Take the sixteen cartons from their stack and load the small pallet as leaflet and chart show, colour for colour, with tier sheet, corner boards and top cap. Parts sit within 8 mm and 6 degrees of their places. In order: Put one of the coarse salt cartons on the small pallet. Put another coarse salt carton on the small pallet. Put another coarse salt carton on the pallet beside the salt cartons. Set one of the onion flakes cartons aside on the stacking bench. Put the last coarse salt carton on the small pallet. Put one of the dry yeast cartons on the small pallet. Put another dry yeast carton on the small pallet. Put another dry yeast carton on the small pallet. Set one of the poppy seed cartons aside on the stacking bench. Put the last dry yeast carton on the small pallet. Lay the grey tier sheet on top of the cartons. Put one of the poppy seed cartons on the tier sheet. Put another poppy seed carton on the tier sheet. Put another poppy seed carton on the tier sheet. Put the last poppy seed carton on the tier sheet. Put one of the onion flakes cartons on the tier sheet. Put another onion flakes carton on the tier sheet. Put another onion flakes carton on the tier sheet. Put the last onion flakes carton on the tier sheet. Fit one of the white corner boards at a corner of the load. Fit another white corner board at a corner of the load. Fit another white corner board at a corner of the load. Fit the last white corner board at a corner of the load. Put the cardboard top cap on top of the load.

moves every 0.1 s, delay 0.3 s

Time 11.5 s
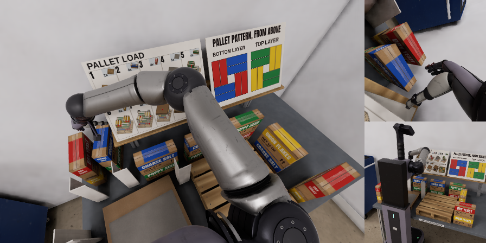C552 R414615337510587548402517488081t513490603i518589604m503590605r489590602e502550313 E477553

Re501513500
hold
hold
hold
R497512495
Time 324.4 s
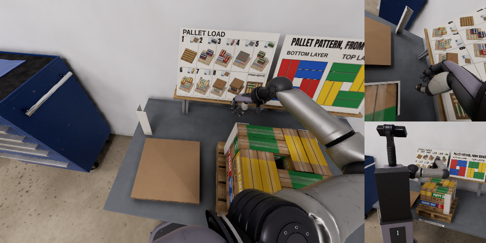C552 R553620360501600492433507574014t513526605i517552605m504552605r489553602e600576280 E477553

R411509523503473502500
R411510523503473502500
R411510523503472502500
R411510523503473503500
R413509522503473503500
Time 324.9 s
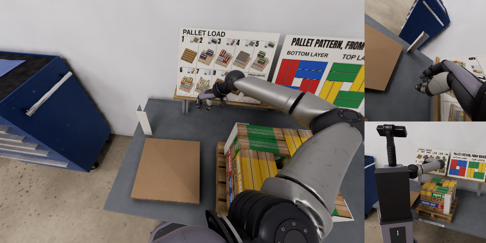C552 R518624369502600495410504544014t513526605i517552605m504552605r489553602e583565305 E477553

R418508520503475503500
R431507516503479502500
R448505511502484502500
R468503506
hold
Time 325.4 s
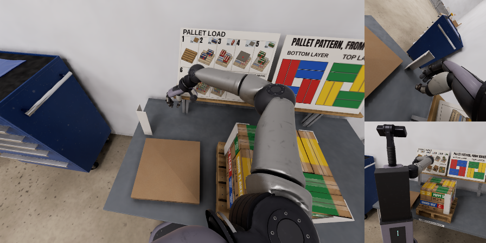C552 R486628377501600498400501509014t513526605i517552605m504552605r489553602e553567322 E477553

hold
hold
hold
hold
hold
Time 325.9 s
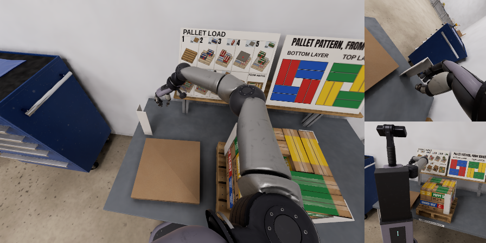C552 R478629379499600499400499501014t513526605i517552605m504552605r489553602e544570324 E477553

hold
R500498498
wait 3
B501501500
B505507500
B512520501
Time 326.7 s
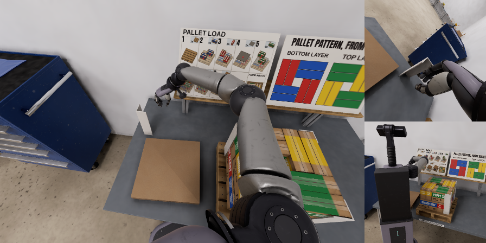C552 R478629379499600499400499501014t513526605i517552605m504552605r489553602e545570324 E477553

B519533501
B525542502
B527546502
B526545502
B522538502
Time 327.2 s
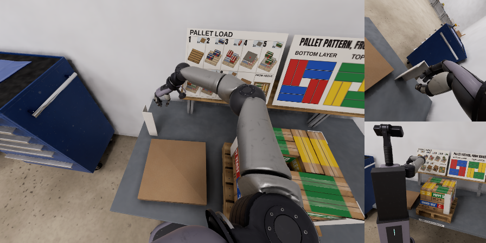C552 R477629379499600499400499501014t513526605i517552605m504552605r489553602e544569325 E477553

B516527501
B508513500
hold
hold
hold
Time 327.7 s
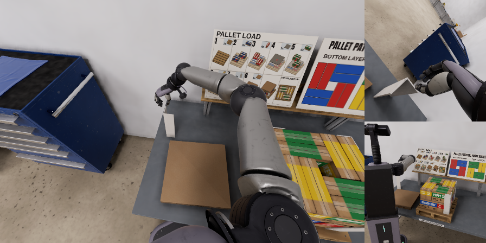C552 R478629379500600499400500501014t513526605i517552605m504552605r489553602e547569324 E477553

R498500499
hold
hold
hold
R499507499t500498500i500503500m499503500r500502500
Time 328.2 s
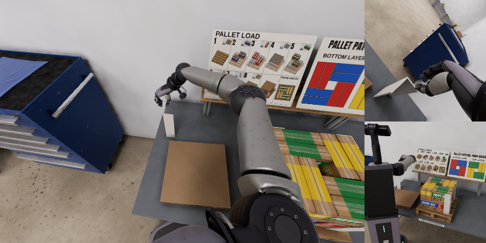C552 R478629379499600499400499501014t513526605i517552605m504552605r489553602e545570324 E477553

R497516499501499499500t500495500i500506500m499506500r500505500
R497523499t500495500r500505500
R498525499m500503500
R499523499
R499520499
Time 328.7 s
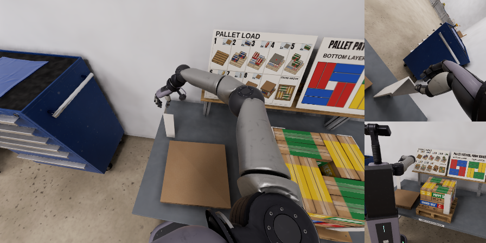C552 R477633379500600500400500501022t513522605i517557605m503557605r489557602e543571325 E477553

R499513499
hold
R500502499
R500500499
hold
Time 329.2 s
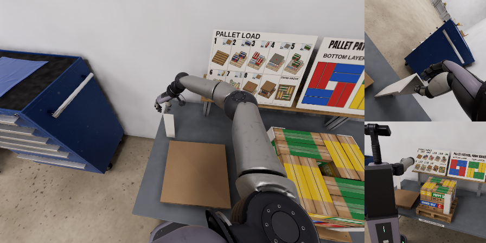C552 R477641379500600500400500500024t513521605i517558605m503558605r489558602e542575325 E477553

hold
Rt500506500i500496500m500495500r500494500
hold
Rt500506500i500496500m500495500r500494500
Rt500505500i500496500m500495500r500494500
Rt500505500i500496500m500495500r500494500
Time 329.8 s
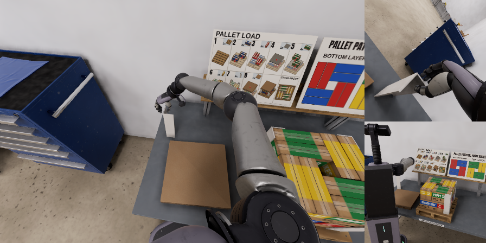C552 R477641379500600500400500500017t513525605i517555605m503554605r489554602e542575325 E477553

Rt500505500i500495500m500495500r500494500
Rt500505500i500495500m500495500r500494500
Rt500505500i500495500m500495500r500495500
Rt500505500i500495500m500495500
Rt500503499i500499500m500499500r500497499
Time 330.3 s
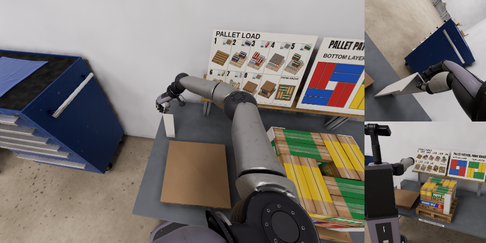C552 R477641379500600500400500500004t513532605i517549605m503547605r489546603e542575325 E477553

Rt500507497i500498499m500499499
Rt501512495i500496498m501498498
Rt501513495i500493497
Rm500497498
R499491499m500496498r501498499
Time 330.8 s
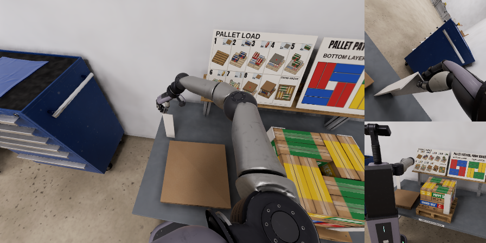C552 R477641379500600500400500500000t513534605i518548606m503545605r489542602e542575325 E477553

R500476499
R503460496500499500500m500497499
R508448491500498500500
R518448482500497500500
R530457472500495499500e546475488
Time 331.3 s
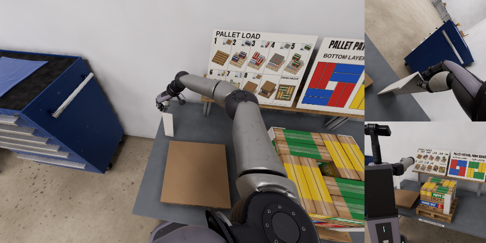C552 R477636379500600500400500500000t513534604i518547605m503545605r490542602e543572324 E477553

R543469460500493499500r500499500e559482481
R555478450500490498500e569490472
R563483442500489498500
R567485437500488498500
R568486436500488498500
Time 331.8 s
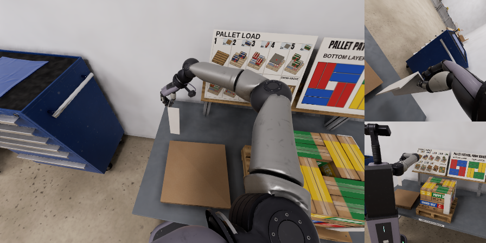C552 R490620368501600501400501493000t513534604i518547605m503545605r489542602e562563319 E477553

R566487437500488498500
R558489444500489498500
R547491455499491498500
R532494469
R517497483499497499500
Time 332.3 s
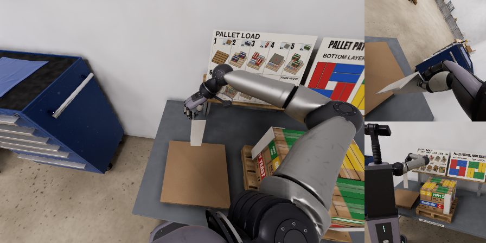C552 R516614345503600502403503478000t513534604i518547605m503545605r489542602e589566300 E477553

hold
hold
hold
hold
hold
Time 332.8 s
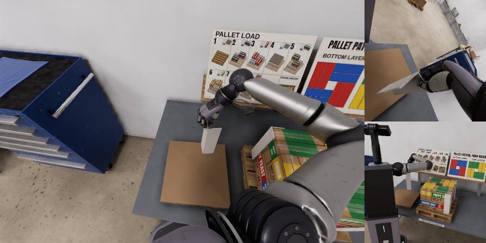C552 R525613337504600502404504473000t513534604i518547605m503545605r489542602e595570292 E477553

hold
hold
R499500500
hold
hold
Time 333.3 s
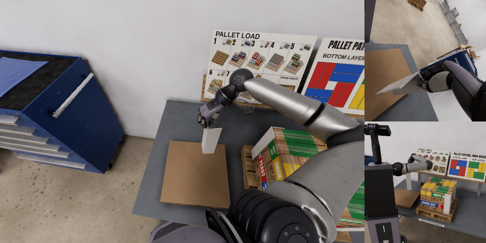C552 R525613337504600502404504473000t513534604i518547605m503545605r489542602e595570292 E477553

B500502497
B498508487
R499499499 B497516474
B496524460
B495532448
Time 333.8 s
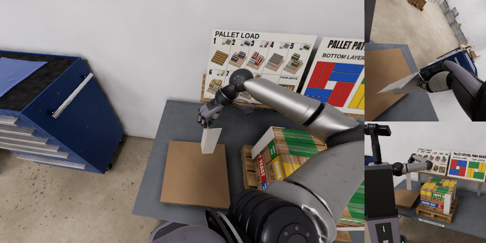C552 R525614337504600501404504473000t513534604i518547605m503545605r489542602e594569291 E477553

B494538438
Rt499511496i499492497m501496498 B494542431
B494545427
B494546426
B495545427
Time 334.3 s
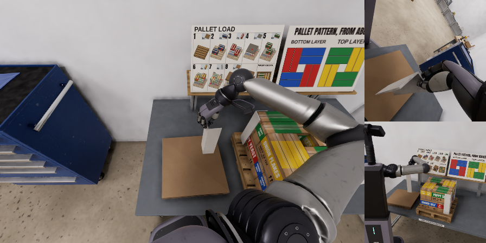C552 R525613337504600502404504473000t513534604i518547605m503545605r489542602e594569292 E477553

B495542431
B495537438
B495531447
B496525459
B497517472
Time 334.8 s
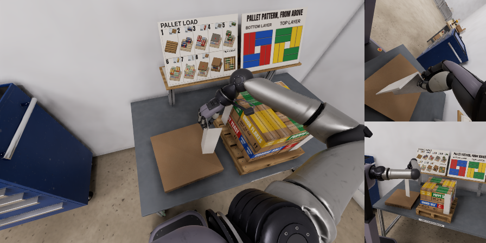C552 R525613337504600502404504473000t513534605i518547605m504545605r489542602e595570292 E477553

B499508486
hold
hold
hold
hold
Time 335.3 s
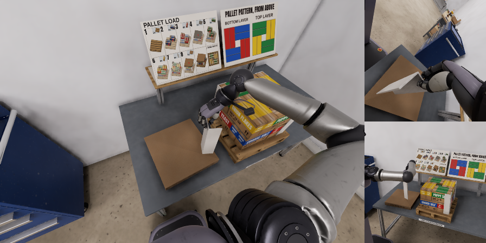C552 R525613337504600502404504473000t513534605i518547605m504545605r489542602e595570292 E477553

R512495497500497499500
R529492496500494499500
R551488495501490498500
R566484492501487498500
R575482491501485497500
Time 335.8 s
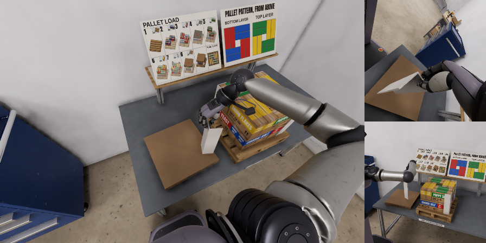C552 R529613337505600502405505470000t513534605i518547605m504545605r489542602e596570290 E477553

R576483491500484496500
R569492495500486496500
R558504499500488497500
R541516504500492498500
R526523507
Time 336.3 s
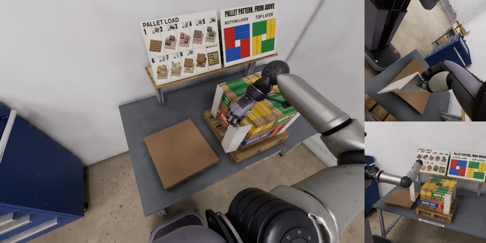C552 R556607334507600504412508453000t513534605i518547605m504545605r489542602e600576280 E477553

R513519506
R505511504500499499500
hold
hold
hold
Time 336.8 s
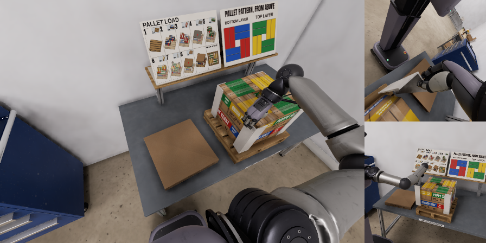C552 R568614336508600505416509447000t513534605i518547605m504545605r489542602e600577279 E477553

R501503505501497497500
R503507510501495495500
R504511515501494495500
R505513517
R504515514
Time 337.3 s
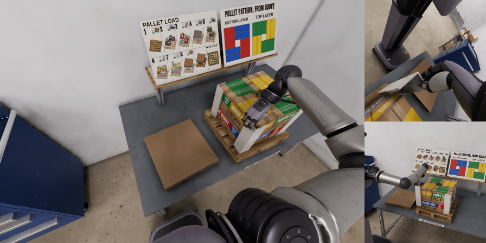C552 R568615338510599506417512445000t513534605i518547605m504545605r489542602e600576281 E477553

R503515509
R501515505
R500513502
R500509501501500500500
hold
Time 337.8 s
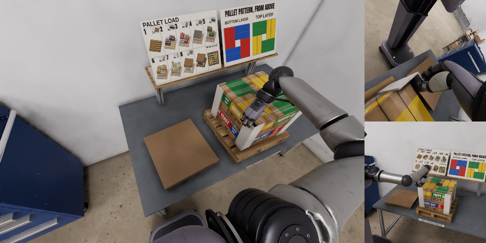C552 R570621343513599506420514442000t513534605i518547605m504545605r489542602e598574285 E477553

hold
Rt500512496m500498499
hold
hold
R499499500
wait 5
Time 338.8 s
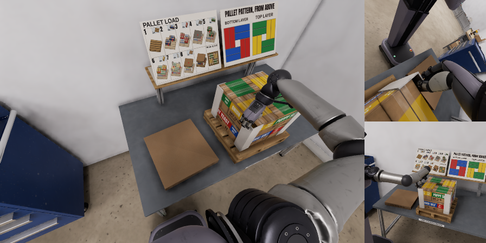C552 R570623343513599507420514442000t513534605i518547605m504545605r489542602e598574285 E477553

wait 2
Rt500509497i499495498m500498499
Rt500502500i500498500m500499500
Rt500499500i500501500m500501500r500501500
Rt500498500i500502500m500503500r500503500
Rt500497500i500504500m500504500r500504500
Rt500495500i500505500m500505500r500506500
Rt500495499m500505500r500508500
Ri500501500r500507500
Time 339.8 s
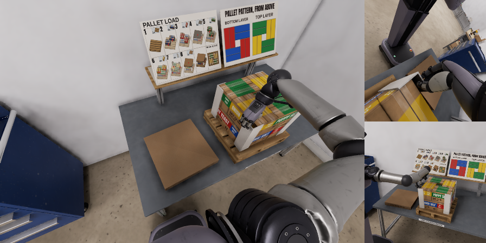C552 R570623343513599507420514442005t513531605i518549605m504547605r490544602e598574285 E477553

hold
Rt499499500
R499497499
R499488499
R499478499t499499500
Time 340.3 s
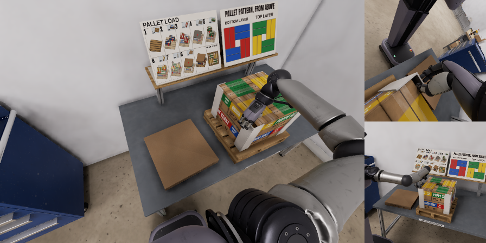C552 R570623343513599507420514442012t513527604i518552605m504552605r489552602e598574285 E477553

R499470499
R499469499t501500500
R499478499t501500500
R499488500
R499495500
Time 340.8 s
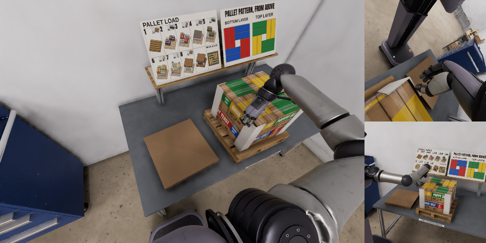C552 R570615343513599507420514442014t512526604i518552605m504552605r489553602e598574285 E477553

hold
hold
hold
hold
R486505496500506499500t500495500i500505500m500505500r500505500
R471511492499512499500t500487500i500514500m500514500r500512500
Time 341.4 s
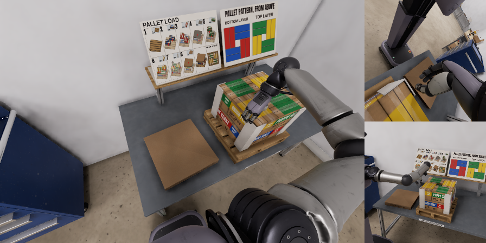C552 R570612343513599507420514442014t513526604i518552605m504552605r489553602e598573285 E477553

R451520488499520498500t500479500i500521500m500518500r500517500
R436527485499527497500t500475500i500525500m500521501r500523500
R425532487500533496500t500477499i500524498m500525500r500526500
R418536490500537496500t500483498
R416538497500539497500r500510499
R416539504500540497500
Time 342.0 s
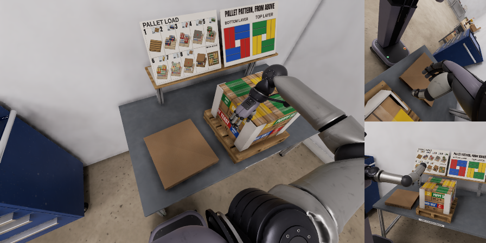C552 R555619340517598503409517461061t513502605i518578606m504574606r489575603e599575284 E477553

R418540512500540497500i500501500
R420541520500540497500
R423541529500540497500e441483561
R426541537501541497500e429491560
R429541545501540497500
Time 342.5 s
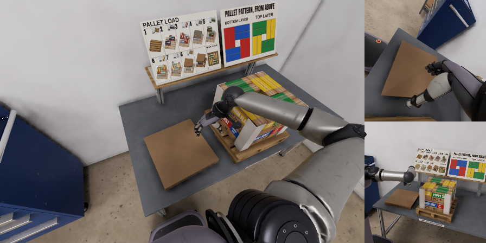C552 R523634340523597491404524513081t513490603i518589604m504589605r489590602e589567300 E477553

R433540552501539497500
R438538557501538497500
R444536560501536497500e415526526
R454537554502530497500
R465539544502524498500
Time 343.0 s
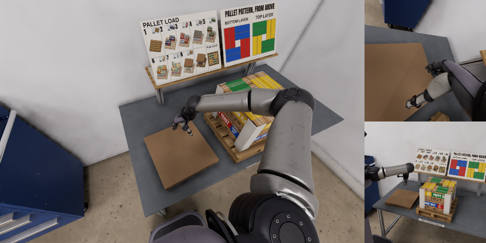C552 R496651356520595478427530561081t513490603i518589604m504589605r489590602e558567321 E477553

R477539529502516499500
R487535517
R493524507501504500500
R497513503
hold
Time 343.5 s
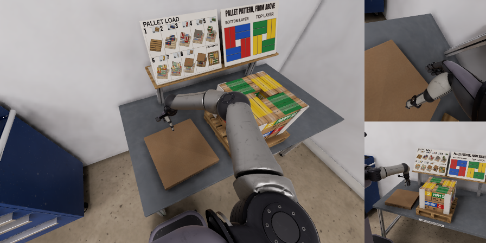C552 R481666374515595472454532583081t513490603i518589604m504589605r489590602e533580324 E477553

R500501500
hold
hold
hold
hold
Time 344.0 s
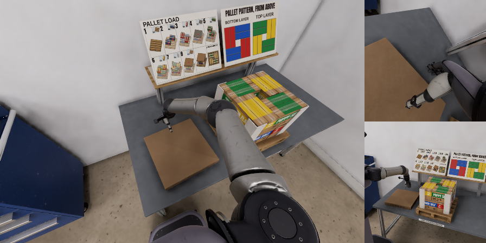C552 R480671376514595472455531584081t513490603i518589604m504589605r489590602e530583324 E477553

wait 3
R500510499
R500521498501500499500
R500531497
R501533496
R503526492
R505516487e507506498
R507507482
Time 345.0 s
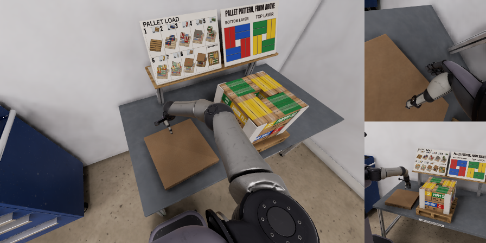C552 R480677376515595472456531584081t513490603i518589604m504589605r489590602e527589322 E477553

R509502478
R511500474
R512499471
R513499469
R513499469
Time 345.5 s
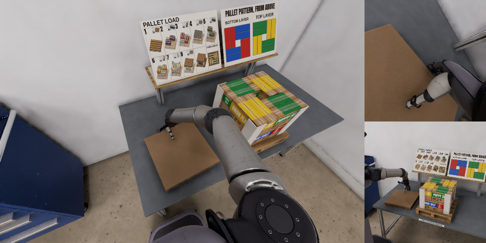C552 R482684370515595473456531584081t513490603i518589604m504590605r489590602e531588323 E477553

R513499469
R512499469e518490501
R512499471
R511499474
R507499482
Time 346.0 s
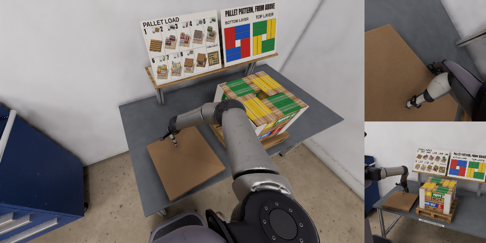C552 R487684358515595473456531584081t513490603i518589604m504590605r489590602e538581324 E477553

hold
hold
R500499498
hold
hold
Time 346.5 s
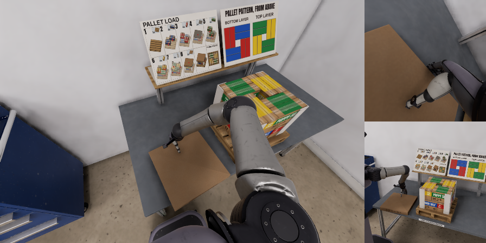C552 R491683351515595473456531584081t513490603i518589604m504590605r489590602e543579324 E477553

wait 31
R498487502
R497472505
R497454506
R498441503
R498430500500500501500e523460495
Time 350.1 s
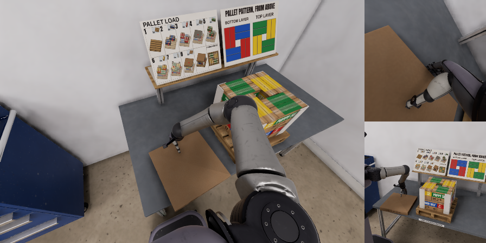C552 R491680351515595473456531584081t513490603i518589604m504590605r489590602e543577324 E477553

R499423499e527457491
R499419498e528459488
R500417498e525460486
R500417498e523464485
R499416498e520467484
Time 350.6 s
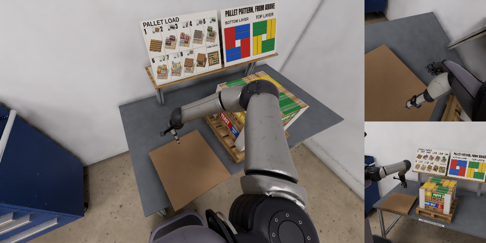C552 R490654353514595473456530584081t513490603i518589604m504590605r489590602e552561322 E477553

R499417498e517470484
R499416498e514472484
R500417499e510474485
R500421499e507476486
R500432498e503480489
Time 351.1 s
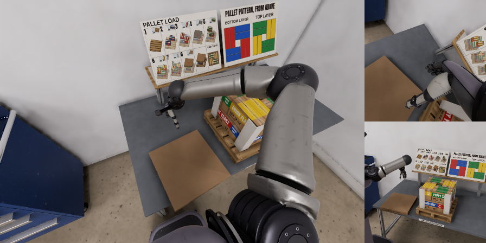C552 R490621353514595473456530584081t513490603i518589604m504590605r489590602e560548316 E477553

R499447498
R499466498
hold
hold
hold
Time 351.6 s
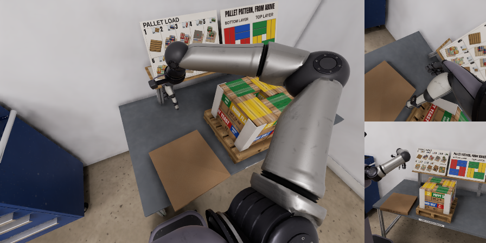C552 R490595352514595473456530584081t513490603i518589604m504590605r489590602e562540311 E477553

hold
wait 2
B498499495
B493496484
B487492470
B480489457
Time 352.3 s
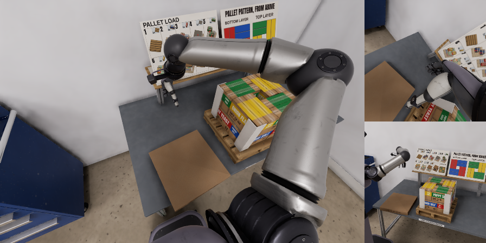C552 R490594352514595473456531584081t513490603i518589604m504590605r489590602e563539311 E477553

B475487446
B471485436
B468484430
B467483427
B467483426
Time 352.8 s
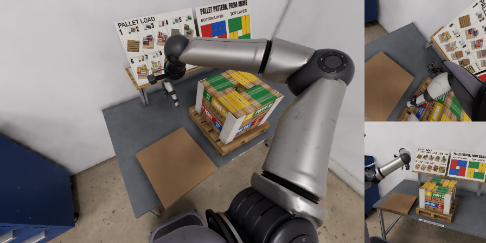C552 R490594352514595473456531584081t513490603i518589604m504590605r489590602e566539308 E477553

B468484428
B470485434
R498499499 B474486443
B479489454
B485492466
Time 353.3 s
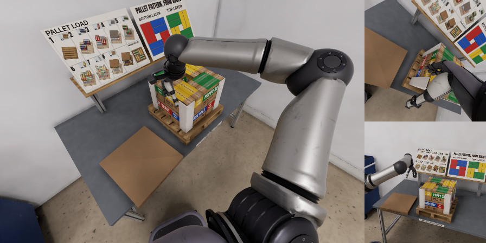C552 R490594352514595473455531584081t513490603i518589604m504590605r489590602e565539309 E477553

B492495480
hold
hold
hold
hold
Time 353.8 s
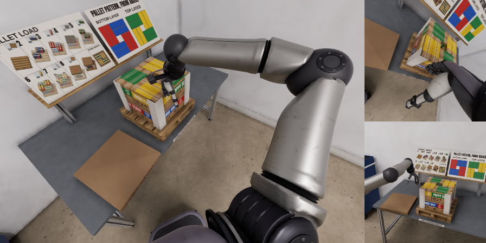C552 R490594352514595473455530584081t513490603i518589604m504590605r489590602e561539312 E477553

hold
hold
hold
hold
hold
